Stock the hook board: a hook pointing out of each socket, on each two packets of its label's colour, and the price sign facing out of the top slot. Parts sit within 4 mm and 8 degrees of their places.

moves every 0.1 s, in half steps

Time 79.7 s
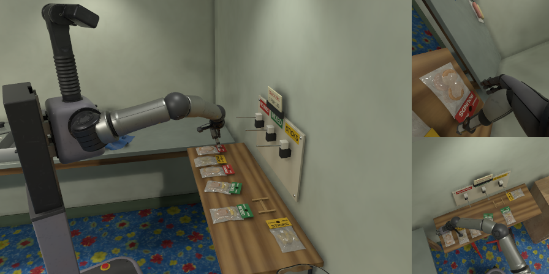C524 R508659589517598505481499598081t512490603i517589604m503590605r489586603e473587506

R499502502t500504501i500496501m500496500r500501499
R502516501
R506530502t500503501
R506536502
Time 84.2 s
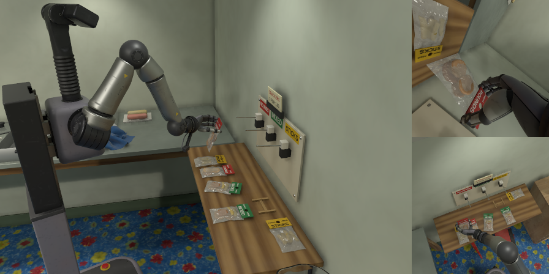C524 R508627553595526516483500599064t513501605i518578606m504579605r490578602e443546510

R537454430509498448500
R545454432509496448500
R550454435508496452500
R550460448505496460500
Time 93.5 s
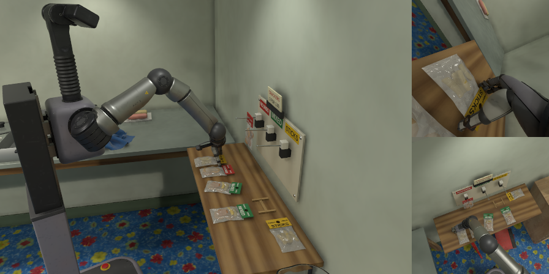C524 R509668563517599503486499599079t513493604i517585606m503586605r489586602e458571526

Rt500506500i500491500m500495500r500495500
Rt500506500i500496500m500495500r500495500
Rt500505500i501496500m500495500r500495500
Rt500501500i501501500m500495500r500496500
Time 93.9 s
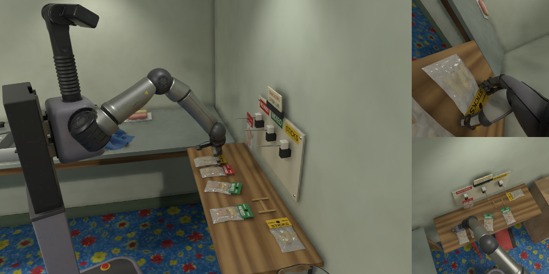C524 R509668563517599504486499599069t513499604i517581605m503581605r489580602e458571526

Rt500506501i500498500m500499500r500499500
Rt500511501i500495501r500499500
Rt500515501i500493501m500499500r500499500
Rm500497500
Ri500493501m500496500r500497500
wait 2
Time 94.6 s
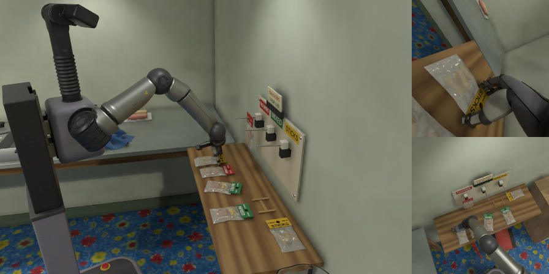C524 R509668563517599503486499599066t513502605i517579606m503580605r489579602e458571526

R494476498
R490452493501502496500
R494424477503502484500e470432475
R502408459506502473500
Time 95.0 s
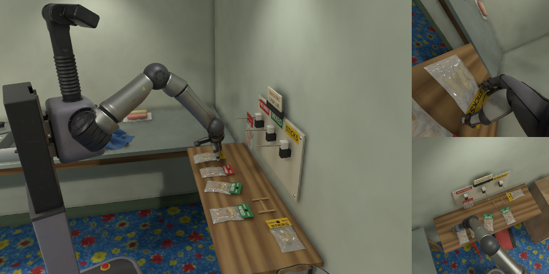C524 R508661562521598504487499599065t513502605i517579606m503580605r489579602e455567525

R509404440507502462500
R514406429508502457500
R514414423508502452500
R513420418506502450500
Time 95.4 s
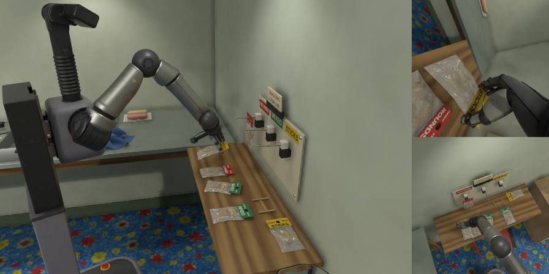C524 R511646551543590508488497599065t513502605i517579606m503580605r489579602e450553515

R511426414507500448500
R507432410507500448500
R506438408507500448500t499511500r501497501
R505444404505500447500
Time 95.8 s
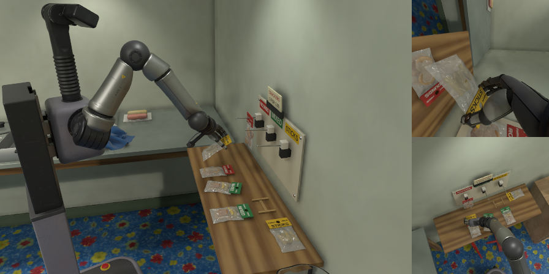C524 R514635537566574512487496599065t513502605i517579606m503580605r490579602e445545503

R504450401505500447500
R504456399505500447500
R505460395505500447500r500499500
R508464392504500449500
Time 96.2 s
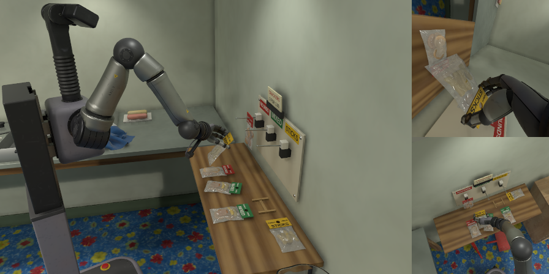C524 R515629523582556514486496599064t513502605i517579606m503580605r490579602e442542496

R511468389504500449500
R514470387504500449500e527516450
R518474387505498447500e538526457
R525474386505498447500e544534450
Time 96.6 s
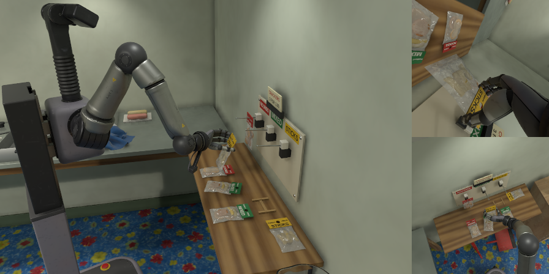C524 R518622503595528516484497599064t512502605i517579606m503580605r490579602e445544487

R533472385505498447500
R540472383507498448500t501510500i499494500r500498500
R548470385506498450500
R552472394507496454500
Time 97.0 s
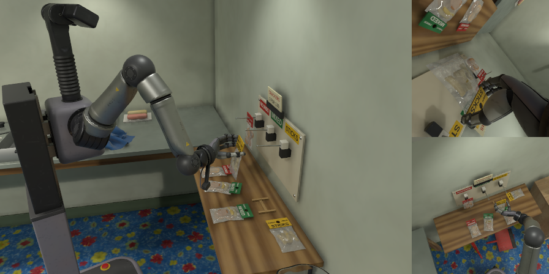C524 R524618487598503517483498598064t513502605i517579606m503580605r490579602e452551476

R550474414505498462500
R545480438504498472500
R531486465503500482500
R517492484
